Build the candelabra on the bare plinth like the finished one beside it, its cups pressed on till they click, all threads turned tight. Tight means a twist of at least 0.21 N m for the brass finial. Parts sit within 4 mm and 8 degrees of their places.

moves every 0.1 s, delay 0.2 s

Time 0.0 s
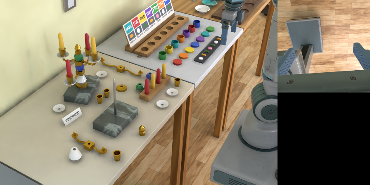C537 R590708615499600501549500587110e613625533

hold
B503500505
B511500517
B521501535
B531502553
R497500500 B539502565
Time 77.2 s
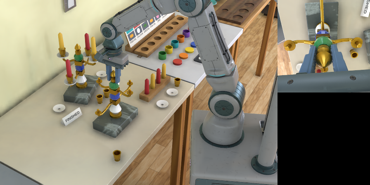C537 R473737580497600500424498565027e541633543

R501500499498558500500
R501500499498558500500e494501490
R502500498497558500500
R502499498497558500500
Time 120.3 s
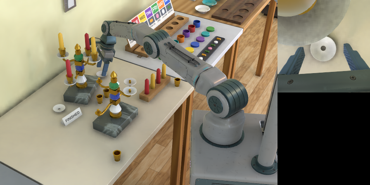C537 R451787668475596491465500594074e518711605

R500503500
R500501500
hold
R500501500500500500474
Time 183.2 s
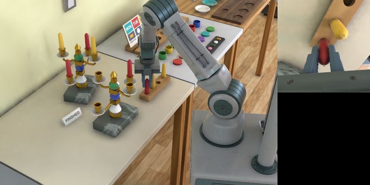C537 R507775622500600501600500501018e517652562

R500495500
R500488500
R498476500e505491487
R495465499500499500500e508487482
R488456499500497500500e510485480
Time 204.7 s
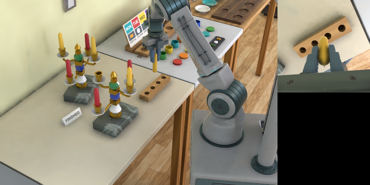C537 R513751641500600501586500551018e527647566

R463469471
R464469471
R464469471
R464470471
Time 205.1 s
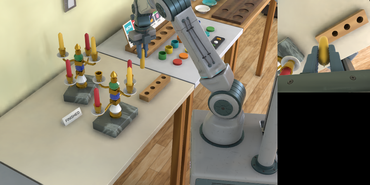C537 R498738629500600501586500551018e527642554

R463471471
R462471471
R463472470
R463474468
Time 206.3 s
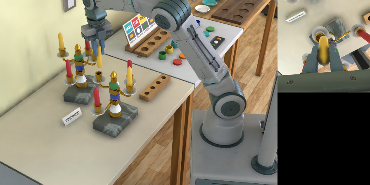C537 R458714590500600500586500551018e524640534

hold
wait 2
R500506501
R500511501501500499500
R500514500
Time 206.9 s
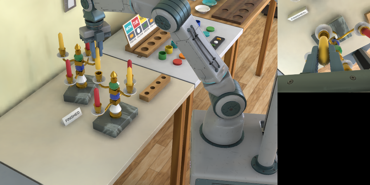C537 R457715590499600500586500551018e524640534

R500513500
R500514500
R500514500
R500513500
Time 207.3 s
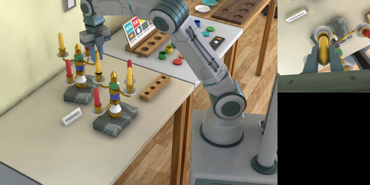C537 R457720590500600501586499551018e522642534

R500510500
hold
R500502500
hold
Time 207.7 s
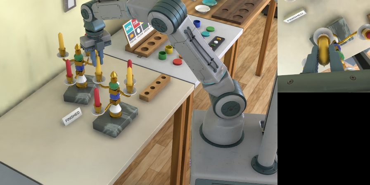C537 R457725590500600501586499551018e521642534

hold
R500500500500500500517
hold
hold
hold
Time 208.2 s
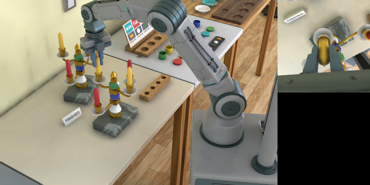C537 R457725590500600501586499551035e521642534

hold
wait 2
R500493500
R501484499500500500540
R505473496500500500540
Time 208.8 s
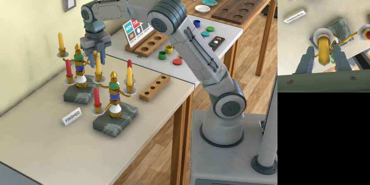C537 R457725590500600501586499551035e521642534

R510465490500500500540
R520462483499500501512
R531465479
R541471481
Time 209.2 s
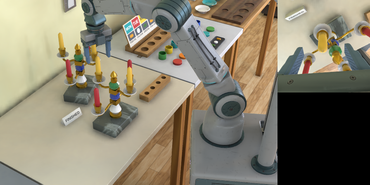C537 R460713587500600501586499551080e530637532

R543478485
R535485491
R523490496
R510495499
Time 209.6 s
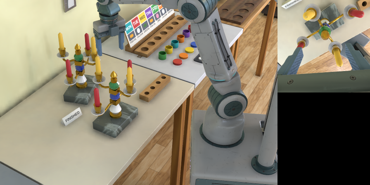C537 R476702580499600500586501551080e550629531

R503499499
hold
R500500500
hold
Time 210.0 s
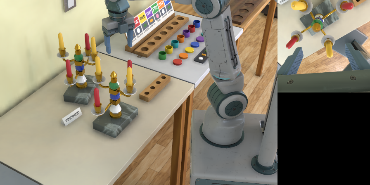C537 R480700579499600500586500551080e553628531

hold
hold
hold
hold
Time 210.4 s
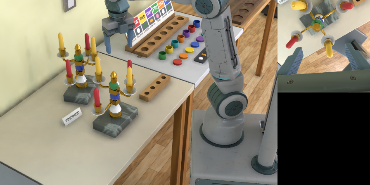C537 R480700579499600500586500551080e553628531

hold
hold
hold
hold
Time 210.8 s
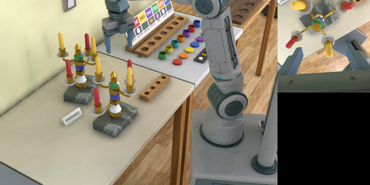C537 R480700579499600500586500551080e553628531

done
